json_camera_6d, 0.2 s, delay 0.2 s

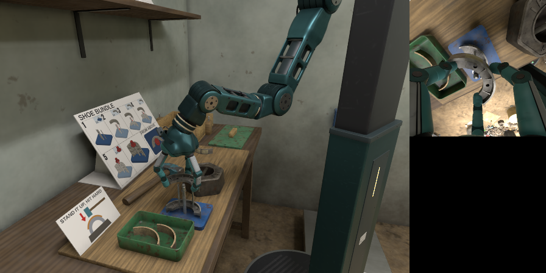R -61 121 740, 4 91 40, 98 -12 18, 66, tips 0 -46 152, 27 16 156, -40 23 152. Base. Camera 501, -2 -94 -35
{"arm": {"position": [-0.061, 0.121, 0.740], "rotation": [-0.214, -0.387, 0.897, 0.976, -0.122, 0.181], "gripper": 0.066, "thumb": [0.000, -0.046, 0.152], "index": [0.027, 0.016, 0.156], "middle": [-0.040, 0.023, 0.152]}, "base": [0.000, 0.000, 0.000]}

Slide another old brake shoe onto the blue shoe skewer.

{"arm": {"position": [-0.060, 0.125, 0.743], "rotation": [-0.214, -0.388, 0.897, 0.976, -0.120, 0.181], "gripper": 0.052, "thumb": [0.000, -0.043, 0.151], "index": [0.012, 0.007, 0.152], "middle": [-0.034, 0.020, 0.151]}, "base": [0.000, 0.000, 0.000]}
